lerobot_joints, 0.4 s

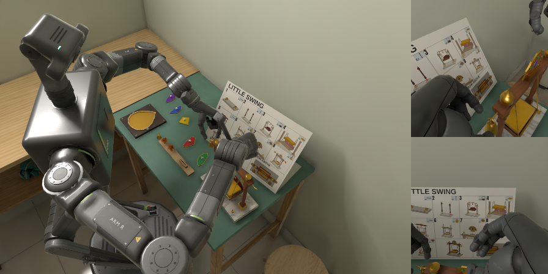R joints 95 48 -91 106 -87 45 -129, 474 -58 331, -22 52 -82, 94 34 -3, 16, tips 15 31 125, 24 62 126, 7 63 125, -10 40 66, -21 39 59. L joints 53 52 -63 128 44 -58 84, 418 74 228, -1 -57 -82, -100 3 -1, 17, tips 15 -25 125, 15 -69 125, 6 -43 74, -10 -40 66, -22 -39 59. Torso joints 354. Base. Camera 297 -648 1110, 9 63 -77, 99 -13 0
{"right_j1.pos": 95.3, "right_j2.pos": 48.1, "right_j3.pos": -90.5, "right_j4.pos": 106.4, "right_j5.pos": -86.7, "right_j6.pos": 44.7, "right_j7.pos": -128.8, "right_grip.pos": 17, "right_thumb_x.pos": 15.1, "right_thumb_y.pos": 31.2, "right_thumb_z.pos": 124.6, "right_index_x.pos": 24.0, "right_index_y.pos": 62.0, "right_index_z.pos": 125.8, "right_middle_x.pos": 6.6, "right_middle_y.pos": 62.5, "right_middle_z.pos": 124.8, "right_ring_x.pos": -9.8, "right_ring_y.pos": 39.9, "right_ring_z.pos": 65.9, "right_little_x.pos": -21.0, "right_little_y.pos": 39.5, "right_little_z.pos": 59.2, "left_j1.pos": 52.9, "left_j2.pos": 52.4, "left_j3.pos": -62.7, "left_j4.pos": 128.0, "left_j5.pos": 43.7, "left_j6.pos": -58.0, "left_j7.pos": 83.9, "left_grip.pos": 17, "left_thumb_x.pos": 15.1, "left_thumb_y.pos": -24.7, "left_thumb_z.pos": 124.5, "left_index_x.pos": 15.0, "left_index_y.pos": -69.3, "left_index_z.pos": 125.4, "left_middle_x.pos": 6.5, "left_middle_y.pos": -43.2, "left_middle_z.pos": 74.2, "left_ring_x.pos": -9.8, "left_ring_y.pos": -40.2, "left_ring_z.pos": 65.8, "left_little_x.pos": -21.6, "left_little_y.pos": -39.0, "left_little_z.pos": 58.9, "t1.pos": 354.4, "forward.pos": 0.0, "left.pos": 0.0, "turn_left.pos": 0.0}

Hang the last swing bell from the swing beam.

{"right_j1.pos": 95.3, "right_j2.pos": 48.1, "right_j3.pos": -90.5, "right_j4.pos": 106.4, "right_j5.pos": -86.6, "right_j6.pos": 44.8, "right_j7.pos": -128.8, "right_grip.pos": 17, "right_thumb_x.pos": 15.1, "right_thumb_y.pos": 31.1, "right_thumb_z.pos": 124.6, "right_index_x.pos": 24.0, "right_index_y.pos": 61.8, "right_index_z.pos": 125.9, "right_middle_x.pos": 6.6, "right_middle_y.pos": 62.2, "right_middle_z.pos": 124.8, "right_ring_x.pos": -9.8, "right_ring_y.pos": 40.4, "right_ring_z.pos": 65.6, "right_little_x.pos": -21.2, "right_little_y.pos": 39.5, "right_little_z.pos": 59.2, "left_j1.pos": 61.4, "left_j2.pos": 56.0, "left_j3.pos": -59.6, "left_j4.pos": 129.9, "left_j5.pos": 55.8, "left_j6.pos": -61.6, "left_j7.pos": 81.8, "left_grip.pos": 17, "left_thumb_x.pos": 15.0, "left_thumb_y.pos": -24.4, "left_thumb_z.pos": 124.5, "left_index_x.pos": 14.7, "left_index_y.pos": -69.6, "left_index_z.pos": 125.1, "left_middle_x.pos": 6.4, "left_middle_y.pos": -43.3, "left_middle_z.pos": 74.4, "left_ring_x.pos": -9.8, "left_ring_y.pos": -40.4, "left_ring_z.pos": 66.0, "left_little_x.pos": -21.3, "left_little_y.pos": -39.0, "left_little_z.pos": 58.7, "t1.pos": 353.6, "forward.pos": 0.0, "left.pos": -0.1, "turn_left.pos": 0.0}
